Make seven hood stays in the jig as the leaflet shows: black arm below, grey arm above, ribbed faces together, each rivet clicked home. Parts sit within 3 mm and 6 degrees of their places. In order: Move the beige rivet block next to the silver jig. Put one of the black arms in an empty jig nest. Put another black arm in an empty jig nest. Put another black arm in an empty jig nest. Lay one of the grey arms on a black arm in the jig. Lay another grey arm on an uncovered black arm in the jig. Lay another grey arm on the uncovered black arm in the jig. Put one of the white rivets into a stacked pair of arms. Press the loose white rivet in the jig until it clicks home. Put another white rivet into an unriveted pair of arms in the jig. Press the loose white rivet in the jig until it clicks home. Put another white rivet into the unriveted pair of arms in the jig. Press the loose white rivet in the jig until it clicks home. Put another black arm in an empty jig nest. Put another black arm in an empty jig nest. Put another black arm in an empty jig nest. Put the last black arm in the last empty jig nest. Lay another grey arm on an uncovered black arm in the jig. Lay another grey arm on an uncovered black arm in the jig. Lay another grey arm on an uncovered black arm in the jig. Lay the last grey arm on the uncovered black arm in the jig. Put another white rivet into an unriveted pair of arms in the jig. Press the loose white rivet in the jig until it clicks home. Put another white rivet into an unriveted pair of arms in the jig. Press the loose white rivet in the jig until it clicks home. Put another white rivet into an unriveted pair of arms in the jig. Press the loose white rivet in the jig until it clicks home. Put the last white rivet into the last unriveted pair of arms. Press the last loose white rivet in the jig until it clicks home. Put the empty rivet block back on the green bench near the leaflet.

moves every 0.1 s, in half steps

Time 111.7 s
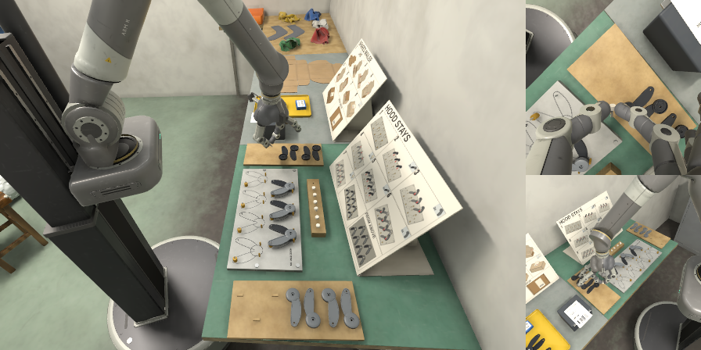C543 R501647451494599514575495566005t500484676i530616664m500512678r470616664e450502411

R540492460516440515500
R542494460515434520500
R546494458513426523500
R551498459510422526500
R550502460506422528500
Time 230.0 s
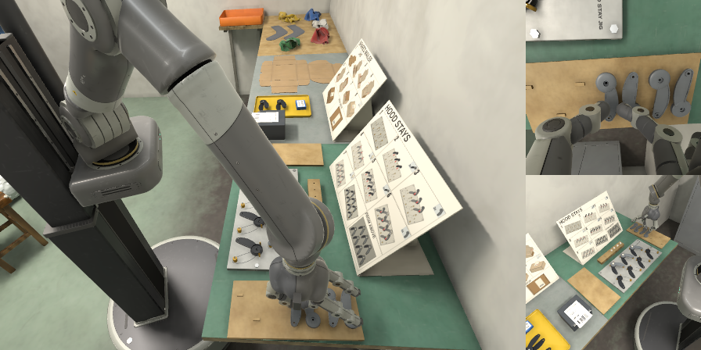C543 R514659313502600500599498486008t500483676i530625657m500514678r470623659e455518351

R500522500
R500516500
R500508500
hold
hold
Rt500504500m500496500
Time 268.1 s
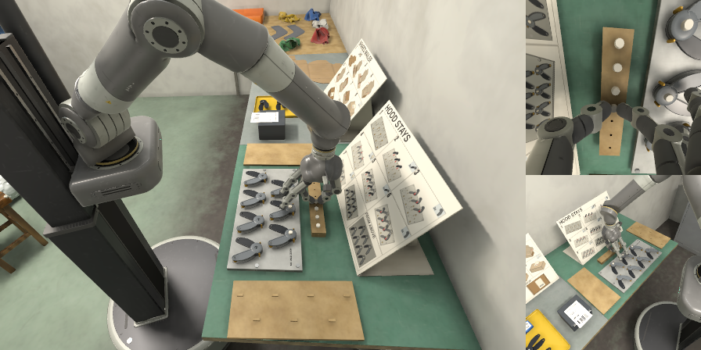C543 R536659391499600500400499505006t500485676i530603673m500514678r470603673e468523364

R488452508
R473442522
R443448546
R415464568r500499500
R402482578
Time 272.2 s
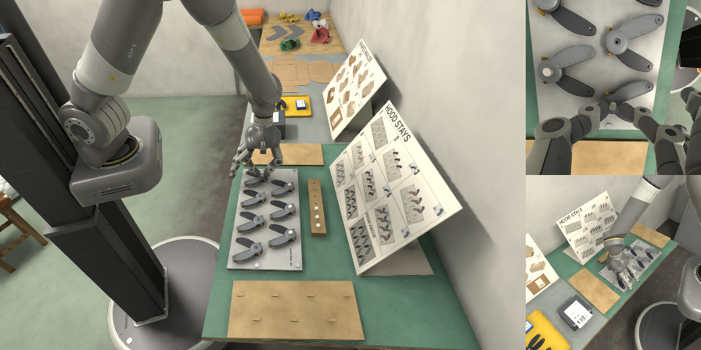C543 R494658424493599489400493504012t500482676i530600673m500518678r470600673e460509389

Rt500498500i500518489r500515491
R498498499507500498500t500505500i500523485m500495500r500522485
R498492496518502494500m500496501r500516488
R499490494518502494500
R500496497510500497500t500505500m500495500
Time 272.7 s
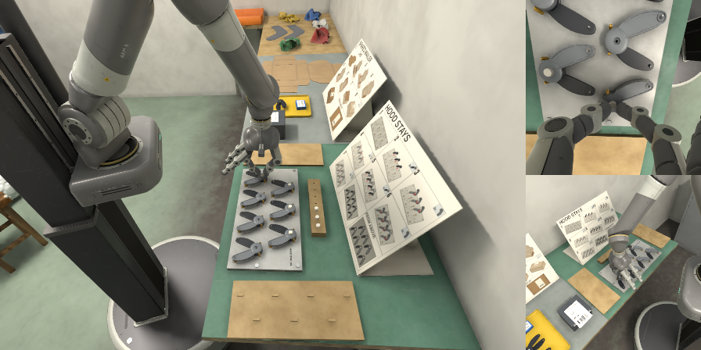C543 R493657423496600498400496505005t500485676i530624658m500514678r470624658e457507384

Rt500505500m500494500
Rt500505500m500494500
R498502499t500503499i500501499m500496498r500499501
R498506499t500505498i500497502m500493497r500494505
R500510500i500496503r500493506
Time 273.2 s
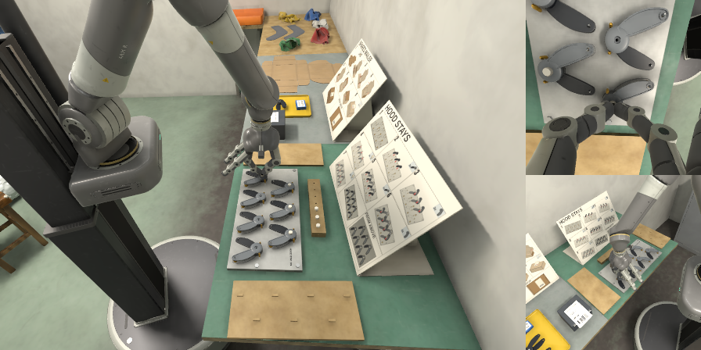C543 R493658424496600500400496504000t500490676i530621660m500509678r470623658e458507383

R500510500i500497503m500494498r500492506
R500510500t500505498i500499500m500493497r500493506
R500514500i500500499r500492505
R500514500i500497502r500494504
Ri500492505r500497502
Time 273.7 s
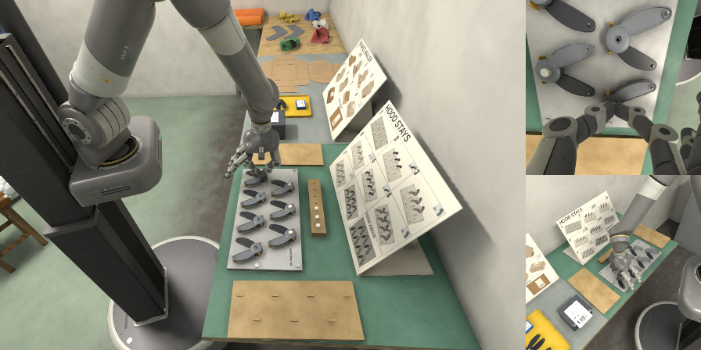C543 R494659424496600500400496504000t500491675i530615664m500510678r470611668e459508383

Rt500504499r500495503
Ri500493504
hold
R500500500t500505498m500491497r500499500
R501480498i500501500r500501499
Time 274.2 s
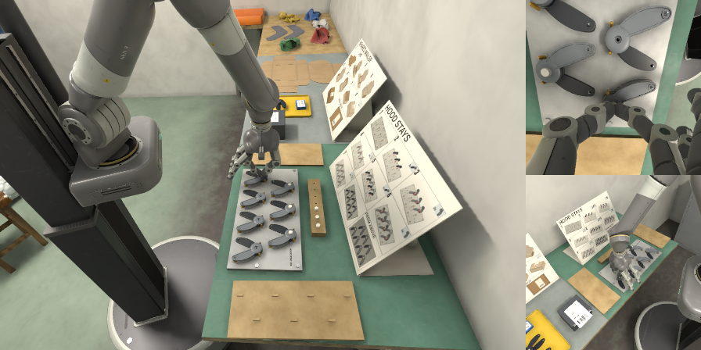C543 R494658424496600500400496504000t500491675i530607670m500510678r470606670e458508383

R514460486t500503499i500503499m500492498r500504498
R535446462t500497500i500509494m500500499r500509494
R560452440t500490500i500514490m500508500r500513491
R578464424501500498500t500488500i500514489m500511500r500514490
R587478416r500510492
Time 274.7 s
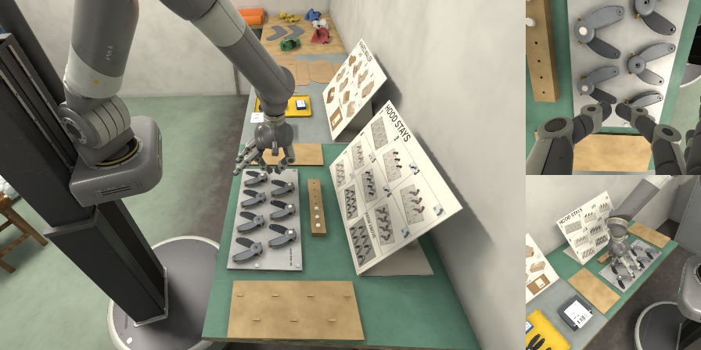C543 R506647412497600500400497504009t500483676i530622660m500515678r470619661e452505375

R588488412
R588500414i500504496
R586508418500500497500r500501499
R573516428
R555522444498502496500i500503497
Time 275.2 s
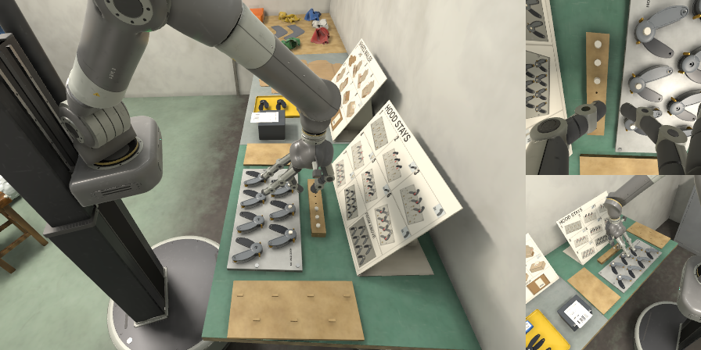C543 R529647389497600501400497504019t500478676i530621660m500520678r470624657e460515363

R537526463
R521526481
R510520490
Ri500503497
hold
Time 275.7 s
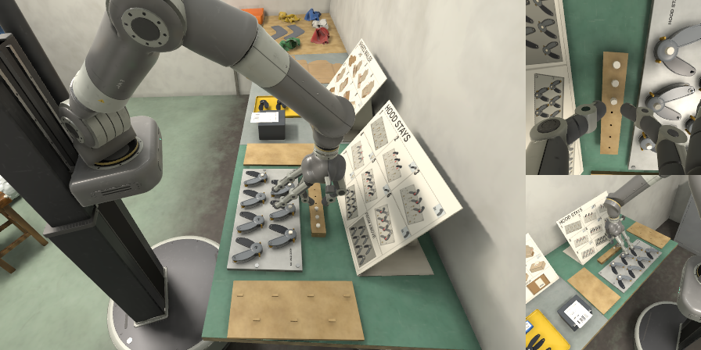C543 R535653383498600500400498505019t500478676i530620661m500520678r470624657e464520361

hold
Ri500503497
R502502501
R500514503i500503497
R499528504i500507494
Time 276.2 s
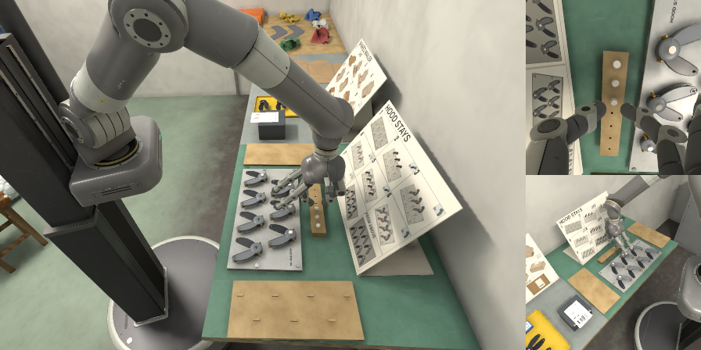C543 R535655384498600500400498505019t500478676i530617663m500520678r470624657e464521361

R500530503
R502522501i500508493
R500516500i500503497
R498512499
R500508500
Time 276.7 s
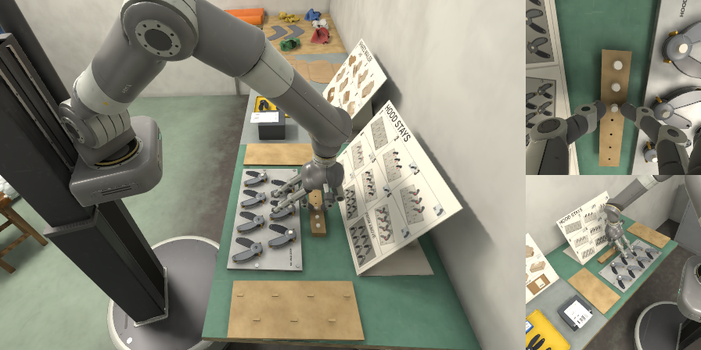C543 R535660384498600500400498505019t500478676i530624657m500520678r470624657e467524361

R500502500
hold
Rt500504500m500495500
Rt500505500
Rt500505500m500495500
Rt500505500m500494500
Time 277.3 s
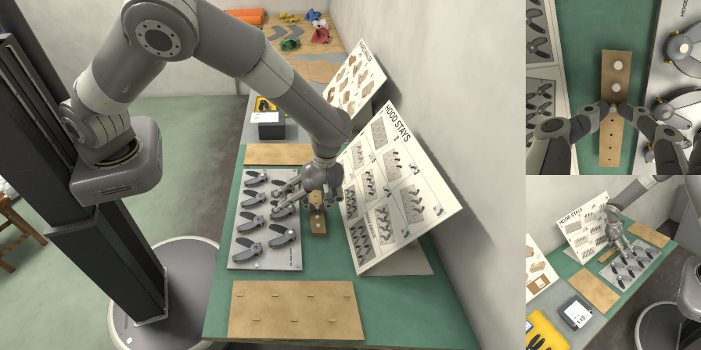C543 R535660384498600500400498505010t500482676i530625657m500515678r470624657e467524361

Rt500505500m500495500
Rt500501500m500498499
Rt500503498i500497503m500494497r500497503
Rt500504498i500493506m500492496r500493506
Rt500506498i500493506m500491497r500493506
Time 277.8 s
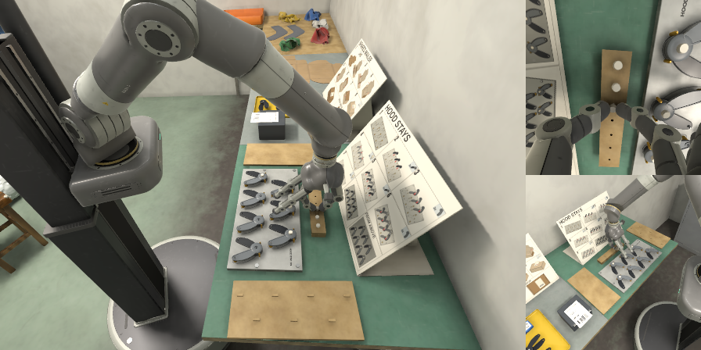C543 R535660384498600500400498505007t500483676i530622659m500513678r470622659e467524361

Ri500492506m500492497r500492506
Ri500492506r500492506
Ri500492506r500492506
Ri500492505r500492505
Ri500493504r500492505
